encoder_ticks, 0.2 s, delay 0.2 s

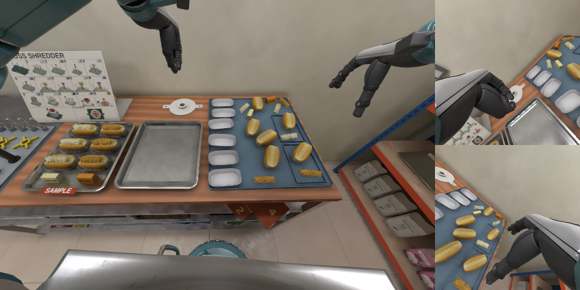R joints 85 63 -46 120 71 -98 47, 482 -299 298, 0 0 -100, 100 0 0, 96, tips 15 -12 123, 21 106 124, 4 106 125. L joints 110 34 -73 102 70 -96 64, 541 134 332, 0 0 -100, -100 0 0, 4, tips 16 -39 122, 21 -56 123, 4 -59 124. Torso joints 283. Base. Head 3 53. Camera 152 4 510, 61 3 -79, 5 -100 0
3016,2761,1528,3413,2852,933,2586,96,15,-12,123,21,106,124,4,106,125,3296,2434,1221,3207,2841,952,2772,4,16,-39,122,21,-56,123,4,-59,124,283,0,0,2048,2081,2646

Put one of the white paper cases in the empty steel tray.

3016,2761,1528,3413,2852,933,2586,96,15,-12,123,21,106,124,4,106,125,3296,2434,1221,3207,2841,952,2772,14,15,-32,125,21,-61,126,4,-62,125,283,0,0,2048,2081,2646
